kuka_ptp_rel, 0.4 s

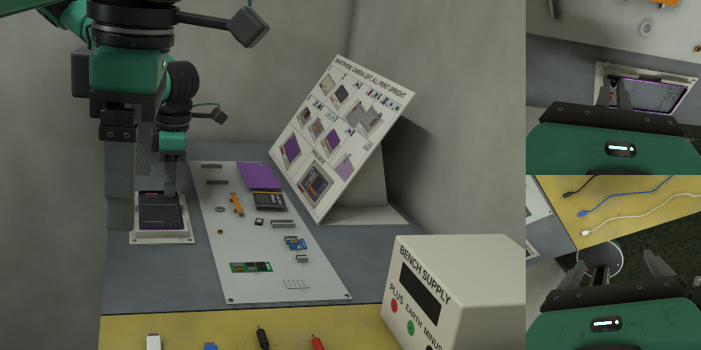R joints 54 56 -64 128 -108 98 -114, 437 -245 263, 0 0 -100, 0 -100 0, 110. L joints 25 55 -59 108 50 -76 54, 438 317 32, 0 0 -100, 12 -99 0, 13. Torso joints 801. Base. Camera 496 -703 451, 11 93 -35, 99 -8 10

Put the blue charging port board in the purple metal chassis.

R: PTP_REL {A1 -0.01, A2 0.00, A3 0.00, A4 -0.08, A5 0.01, A6 -0.03, A7 -0.07}
L: PTP_REL {A1 2.37, A2 -1.01, A3 -0.05, A4 -0.14, A5 1.79, A6 -2.71, A7 -2.77}
L: GRIP(13.1)
